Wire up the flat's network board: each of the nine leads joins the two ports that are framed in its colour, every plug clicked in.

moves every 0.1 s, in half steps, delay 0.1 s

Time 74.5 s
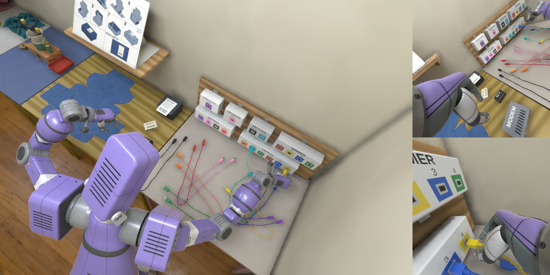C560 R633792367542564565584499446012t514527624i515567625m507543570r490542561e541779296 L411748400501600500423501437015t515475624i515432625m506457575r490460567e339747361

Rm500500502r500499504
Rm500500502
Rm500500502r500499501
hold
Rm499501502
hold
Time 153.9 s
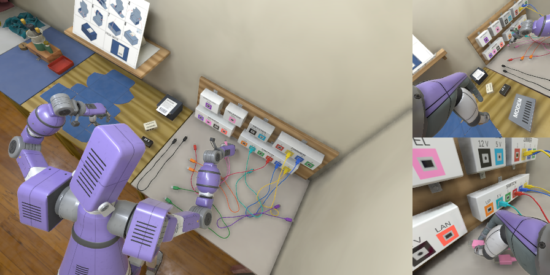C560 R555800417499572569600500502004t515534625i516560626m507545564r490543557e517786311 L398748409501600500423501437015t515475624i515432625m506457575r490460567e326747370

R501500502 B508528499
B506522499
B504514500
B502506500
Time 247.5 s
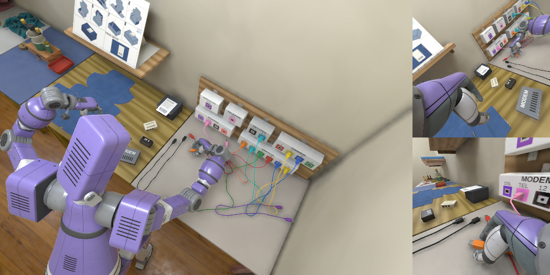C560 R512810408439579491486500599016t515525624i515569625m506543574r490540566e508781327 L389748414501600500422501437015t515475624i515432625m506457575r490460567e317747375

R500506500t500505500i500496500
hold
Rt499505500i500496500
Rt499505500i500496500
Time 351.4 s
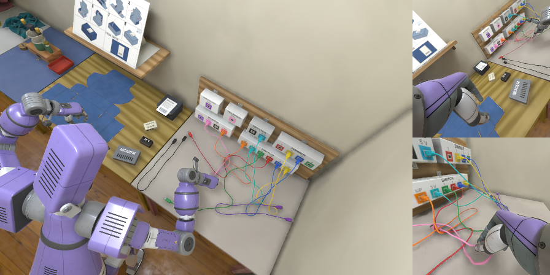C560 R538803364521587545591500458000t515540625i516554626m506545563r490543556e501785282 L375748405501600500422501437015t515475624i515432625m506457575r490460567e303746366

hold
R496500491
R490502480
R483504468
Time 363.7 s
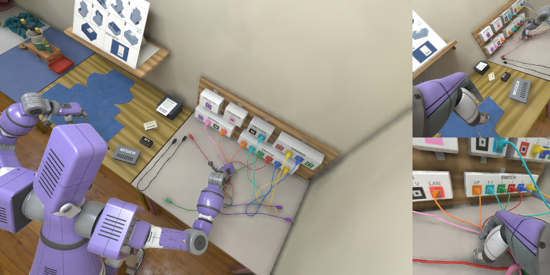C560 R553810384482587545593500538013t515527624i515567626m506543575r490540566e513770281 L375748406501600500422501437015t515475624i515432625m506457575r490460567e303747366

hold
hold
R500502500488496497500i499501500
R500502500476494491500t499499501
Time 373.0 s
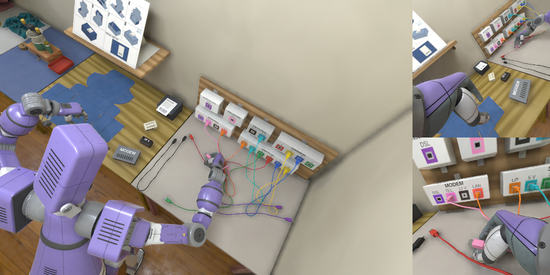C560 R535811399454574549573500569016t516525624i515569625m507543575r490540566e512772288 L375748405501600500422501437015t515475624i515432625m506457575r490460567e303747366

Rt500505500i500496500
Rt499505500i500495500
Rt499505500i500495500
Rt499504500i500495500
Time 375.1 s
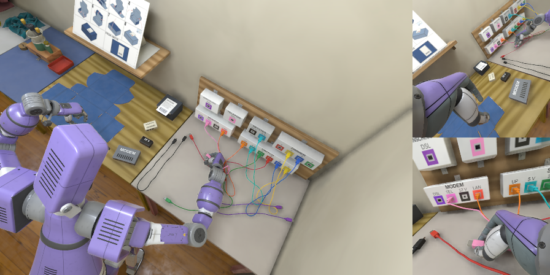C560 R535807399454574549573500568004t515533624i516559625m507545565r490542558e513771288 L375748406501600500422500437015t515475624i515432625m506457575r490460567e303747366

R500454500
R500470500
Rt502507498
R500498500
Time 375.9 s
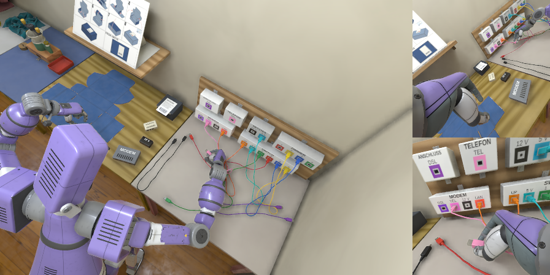C560 R535799399454574549573500568004t516533624i516560625m507545565r490542557e515768287 L375748406501600500422501437015t515475624i515432625m506457575r490460567e303747366

R501478512490508497500i502488496m500500498
R503478518485514496500r500500499
R508480521482520496500t501512496
R514482522482524496500
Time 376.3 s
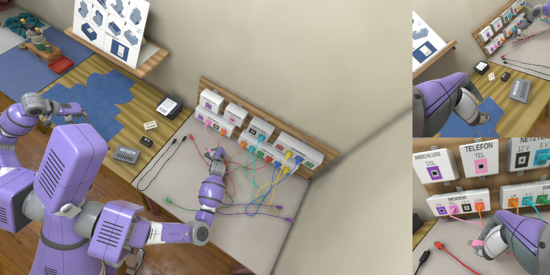C560 R535795401459579546578504563004t516533624i516559625m507545563r490543556e516766292 L375748405501600500422500437015t515475624i515432625m506457575r490460567e303747366

R518482521484528495500
R521480522485532494500
R522478519488532494500
R523474518491534494500t502513496i502486495
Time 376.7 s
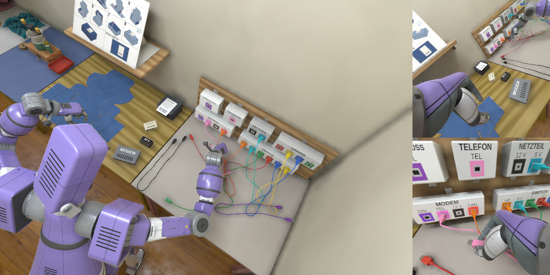C560 R539792405469584544587507548004t516533624i516559625m507545563r490543556e515765299 L375748406501600500422500437015t515475624i515432625m506457575r490460567e303747367

R522472516492534496500t501512497i501488496
R521470514495536496500
R518466514496536495500t501513496i502487495
R517466512498536497500t501512496i502488496
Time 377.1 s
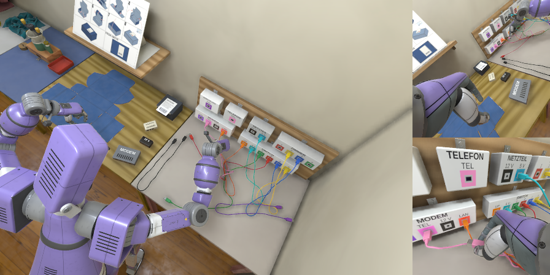C560 R545786409484588546597506521004t516533624i516559625m507545563r490543556e513763311 L375748406501600500422500437015t515475624i515432625m506457575r490460567e303747367

R516462511498536497500
R512462509500536497500
R510458510502538496500t501513496i502487495
R509460508502536496500t501512497i502488496
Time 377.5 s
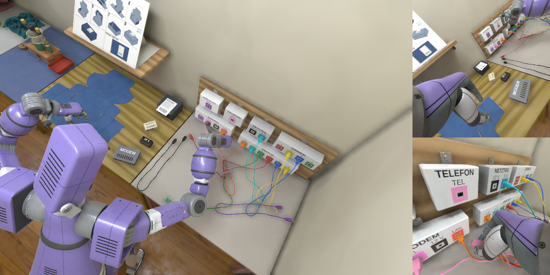C560 R548779411497588548600505498004t516534624i516559625m507545563r490543556e511761318 L375748406501600500422500437015t515475624i515432625m506457575r490460567e303747367

R508456507502536496500t501513496i502486495e487474542
R505456506504536495500t501512496i502488496e487470542
R503454508504536495500
R502454509506536495500
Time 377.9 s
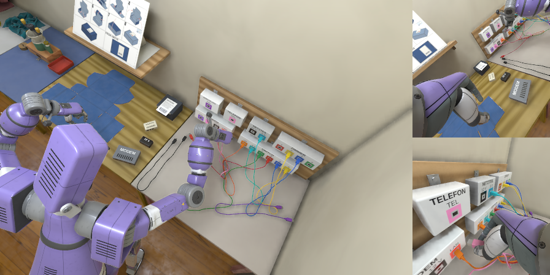C560 R550769412514586548595502470004t516533624i516559625m507545563r490543556e507755329 L375748406501600500422500437015t515475624i515432625m506457575r490460567e303746366

R501452512506534495500
R501454512505532494500
R502460516505528494500
R503468518504522495500
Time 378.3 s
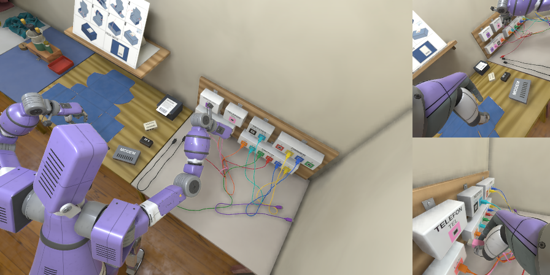C560 R551759414528584547585500448004t516533624i516559625m507545563r490543556e502748338 L375748406501600500422500437015t515475624i515432625m506457575r490460567e303746366

R507480520502514496500
R509492518502508496500t502515496i503485495
R507498512t502517494i503483493
R502500506t502520493i503480492
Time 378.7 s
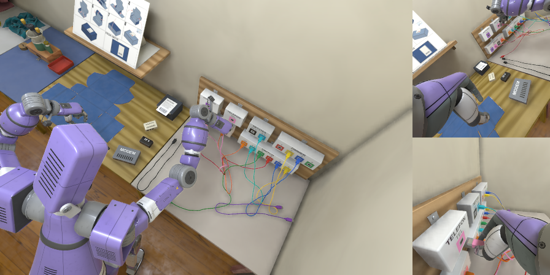C560 R553755418535582546580499440003t516534624i516559625m507545563r490543556e498743343 L375748406501600500422500437015t515475624i515432625m506457575r490460567e303746366

R501500502500500500500t502522491i503477490
Rt503524490i505475489
R500500500t503525490i502474488
Rt505524490i499473487
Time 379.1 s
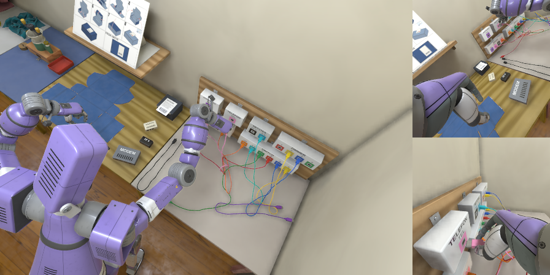C560 R553755419535582545580499440002t514535624i521559626m507545563r490543556e498743344 L375748406501600500422501437015t515475624i515432625m506457575r490460567e303746366

Rt506525490i503474488
hold
hold
hold
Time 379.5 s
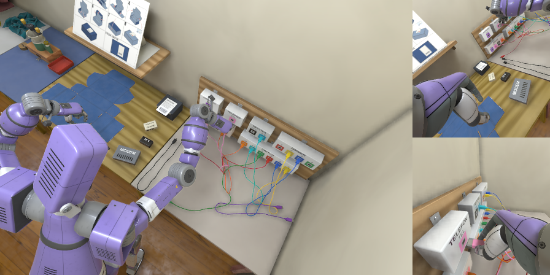C560 R553755419535582546580499440003t515534624i517559625m507545563r490543556e498743344 L375748406501600500422501437015t515475624i515432625m506457575r490460567e303746366

hold
hold
R504500505
R506500508
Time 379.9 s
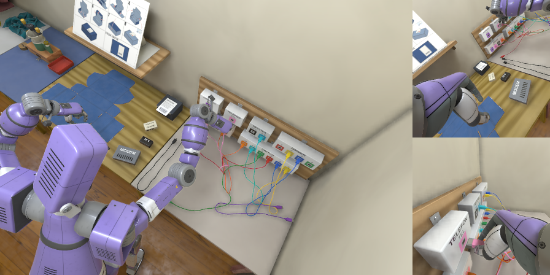C560 R553755419535582546580499440003t516534624i516559625m507545563r490543556e497743344 L375748406501600500422501437015t515475624i515432625m506457575r490460567e303746366

R507500510
R506500508t505525489
R505500506
R505500506t505518493i503481492m500501500r500501500
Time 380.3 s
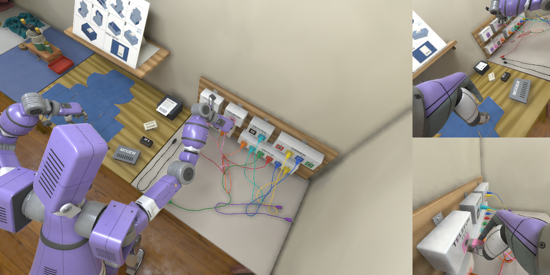C560 R555756420535582545580499440002t516534624i516559625m507545563r490543556e496740346 L375748406501600500422501437015t515475624i515432625m506457575r490460567e303746366

R503500508501500502500t503511497i501488496
R503500508t503512496i501487495
Rt503515495i502484494
Rt504518494i503481493
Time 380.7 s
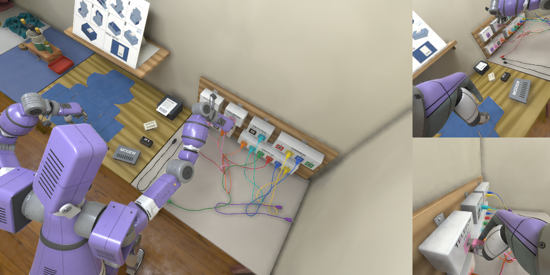C560 R555756421535582546580500440004t516534624i516560625m507545563r490544556e495739346 L375748405501600500422501437015t515475624i515432625m506457575r490460567e303746366

Rt505520493i504479492
Rt505523492i504476490
Rt506525490i505474488
Ri502473487
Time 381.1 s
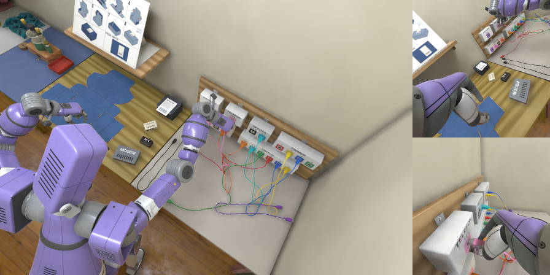C560 R555756421535582546580500440003t515535624i518560626m507545563r490544556e495739346 L375748405501600500422501437015t515475624i515432625m506457575r490460567e303746366

Ri502473487
Ri504474488
hold
hold
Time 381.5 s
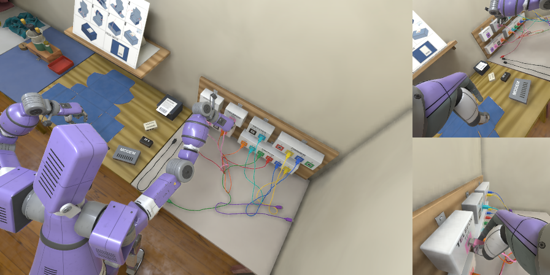C560 R555756422535582546580500440003t517534624i516559625m507545563r490544556e495739347 L375748405501600500422501437015t515475624i515432625m506457575r490460567e303746366

hold
hold
hold
hold
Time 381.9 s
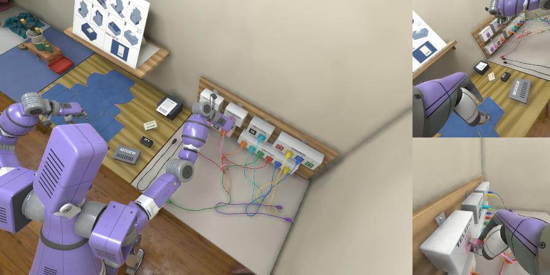C560 R555756422535582546580500440003t517535624i516559625m507545563r490544556e495739347 L375748405501600500422501437015t515475624i515432625m506457575r490460567e303746366

hold
hold
R499498498
R496498495t502525490
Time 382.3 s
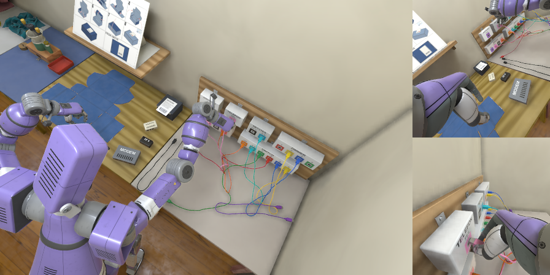C560 R555756422534582546580500440003t518535624i516559625m507545563r490544556e495739346 L375748405501600500422501437015t515475624i515432625m506457575r490460567e303746366

R496500491
R496502491t500517494i504481493
Rt499510497i502488496
R499500498
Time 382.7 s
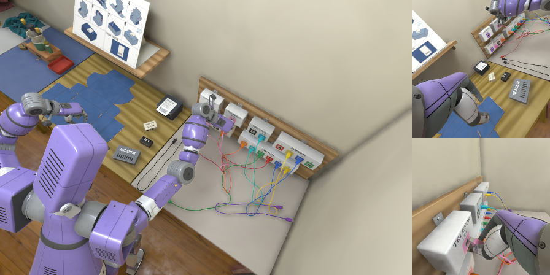C560 R554756420535582546580500440003t519534624i518560626m507545563r490544556e497741345 L375748406501600500422501437015t515475624i515432625m506457575r490460567e303746366

Ri500486495
Ri501487495
hold
hold
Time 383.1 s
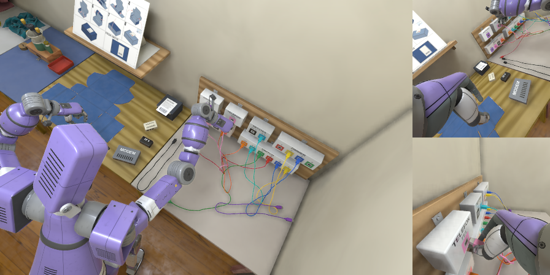C560 R554756420535582546580500440004t518533625i516559625m507545563r490544556e497741345 L375748406501600500422500437015t515475624i515432625m506457575r490460567e303746366

R494500492
R489500486
R493500488
hold
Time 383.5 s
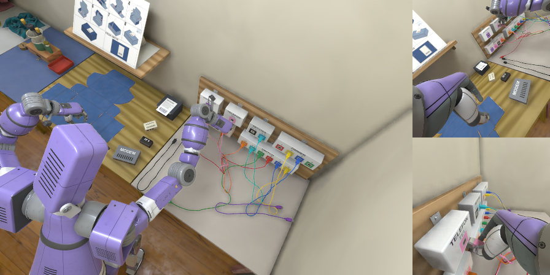C560 R553756418535582546580500440004t518533625i516559625m507545563r490544556e498744343 L375748406501600500422501437015t515475624i515432625m506457575r490460567e303746366

hold
hold
R499500498
R502500496t499512496i502488496 B501501500
R505500494 B502502501
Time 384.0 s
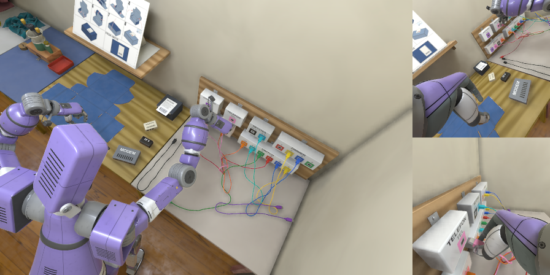C560 R553756418535582546580500440004t518533625i516559625m507545563r490544556e498744343 L375748406501600500422501437015t515475624i515432625m506457575r490460567e303746366

R507500492 B503503501
R507500490 B504504501
R511500484500502500500 B505505501
R513500480 B506507502
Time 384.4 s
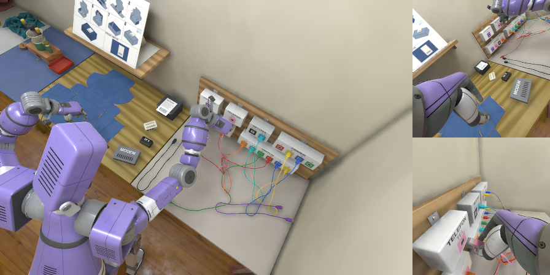C560 R553756418535582546580500440004t516533624i516559625m507545563r490544556e499745343 L374748407501600500423501437015t515475624i515432625m506457575r490460567e302746368

R514500479 B507508503
R515500476 B507508503
R516498475500502500500 B508509503
R521500472 B508510503
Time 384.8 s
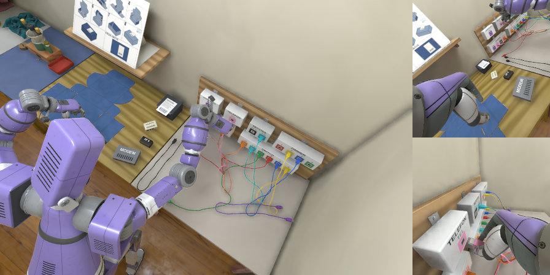C560 R553756418535582546580500440004t516533624i516559625m507545563r490544556e499747344 L371748411501600500423501436015t515475624i515432625m506457575r490460567e299746371

R522500469 B509511503
R522500469e524504472 B510511503
R524500465498502501500 B511512503
R526500465 B511512504
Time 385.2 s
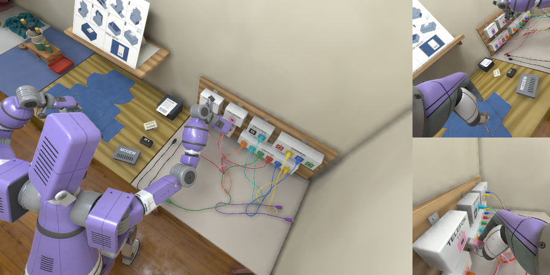C560 R553756418535582546580500440004t516533624i516559625m507545563r490544556e499748345 L366748415501600500424501435015t515475624i515432625m506457575r490460567e295746375

R524500465500502500500 B511513504
R524500465 B512513504
R526500461 B512513504
R527500462500502500500 B512513504
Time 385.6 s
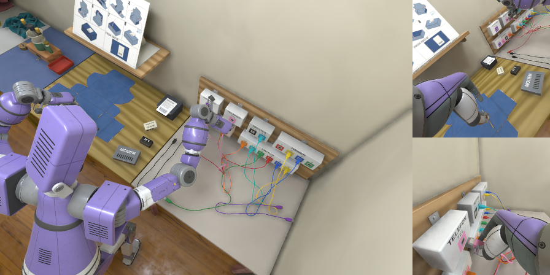C560 R553756418535582546580500440004t516533624i516559625m507545563r490544556e499750346 L361748421501600500424501435015t515475624i515432625m506457575r490460567e290746380

R525500464 B512513504
R527500462 B512513504
R524500465500502500500 B511513504
R525500464 B511512504
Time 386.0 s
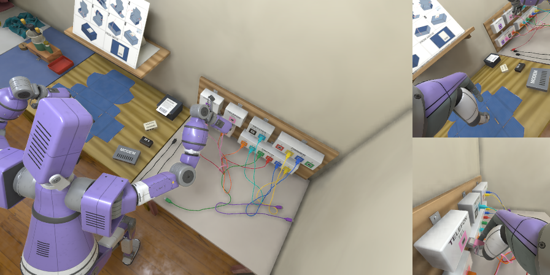C560 R553756419535582546580500440004t516533624i516559625m507545563r490544556e497751347 L355748427501600500425501434015t515475624i515432625m506457575r490460567e285746385

R524498465 B511512503
R522500469 B510511503
R522500469498502501500 B509511503
R522500469e514496475 B509511504
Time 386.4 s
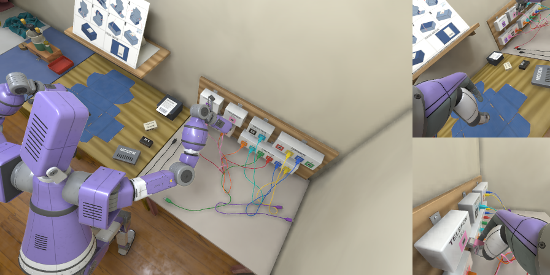C560 R553756419534582546580500440004t516533624i516559625m507545563r490544556e496752348 L351748432501600500426501433015t515475624i515432625m506457575r490460567e280746389

R520498473500502500500e514494475 B509510503
R516500475 B508509503
R516500478 B507508502
R514500479 B506507502
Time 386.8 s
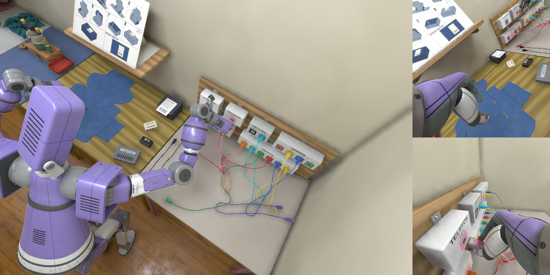C560 R553756419534582546580500440004t516533624i516559625m507545563r490544556e495751348 L347748436501600500426501432015t515475624i515432625m506457575r490460567e277746392

R510500483 B505506502
R509500486500502500500 B504505502
R509500488 B504504501
R507500492
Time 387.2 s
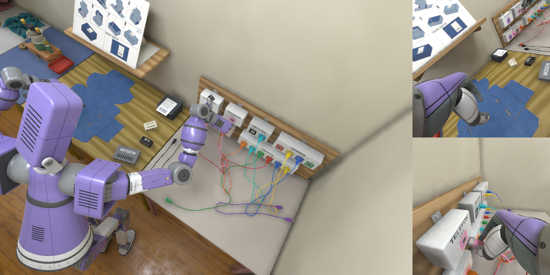C560 R553756419534582546580500440004t516533624i516559625m507545563r490544556e494751349 L344748438501600500427501432015t515475624i515432625m506457575r490460567e274746395

B502501500
R500500497
hold
hold
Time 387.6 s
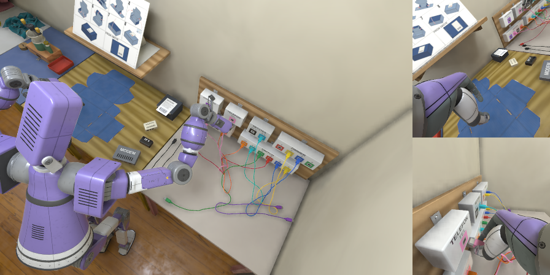C560 R553756419534582546580500440004t516533624i516559625m507545563r490544556e494751349 L343748439501600500427500432015t515475624i515432625m506457575r490460567e274746395

hold
R501498502492500503500
R504496505484500509500
R502494506481498512500
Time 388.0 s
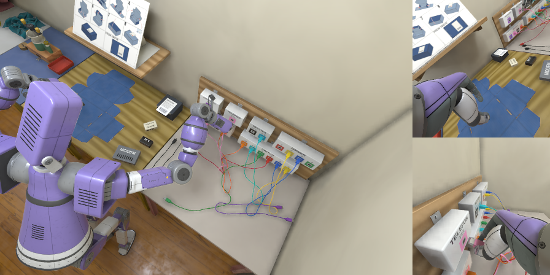C560 R553756419532585542580499440004t516533624i516559625m507545563r490544556e494749351 L343748439501600500427501432015t515475624i515432625m506457575r490460567e274746395

R504494505480498510500
R504496505480498510500
R505496506480500510500
R505496506482500509500
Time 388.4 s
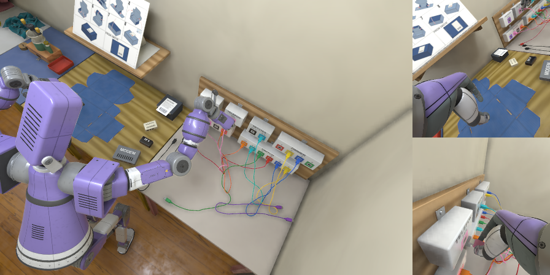C560 R554755420525592529581497441004t516533624i516559625m507545563r490544556e492744359 L343748439501600500427501432015t515475624i515432625m506457575r490460567e274746395

R504496505482500509500
hold
R501498502497500502500
hold
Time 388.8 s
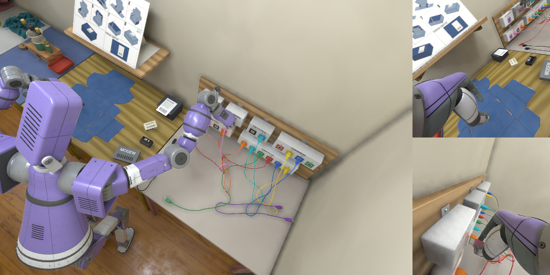C560 R554755420521595522581496441004t516533624i516559625m507545563r490544556e490740364 L343748439501600500427501432015t515475624i515432625m506457575r490460567e274746395

hold
hold
R502500503495498504500
R505500506491496504500
R504500509492496503500
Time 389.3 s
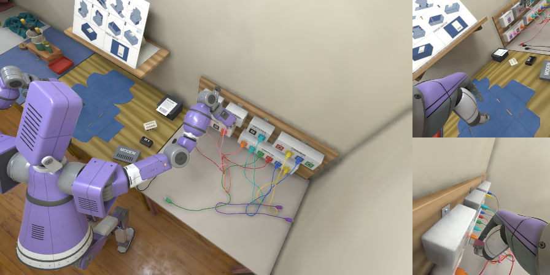C560 R554755421519596520582496442004t516533624i516559625m507545563r490544556e489738366 L343748439501600500427501432015t515475624i515432625m506457575r490460567e274746395

R504500509t502512497
R505500506
R505500506
R505498506
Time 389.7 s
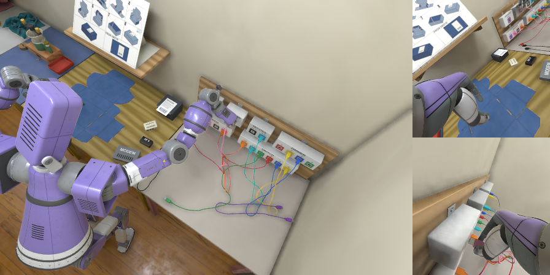C560 R555755422518597518582495443004t516533625i516559625m507545563r490544556e488736368 L343748439501600500427501432015t515475624i515432625m506457575r490460567e274746395

R503498508
hold
Rt502514495i503485495
Rt502517494i503482493
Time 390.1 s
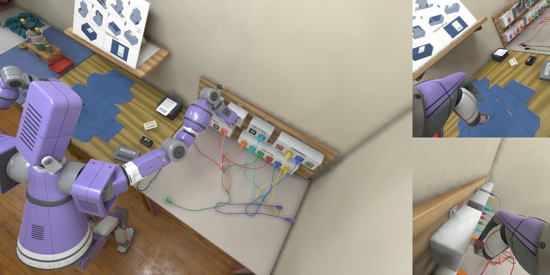C560 R556755423518597518582495443004t516534625i516559625m507545563r490544556e487735369 L343748439501600500427501432015t515475624i515432625m506457575r490460567e274746395

Rt503519493i504479492
Rt503521492i504477490
Rt503523490i504474488
Rt503524490i502472487
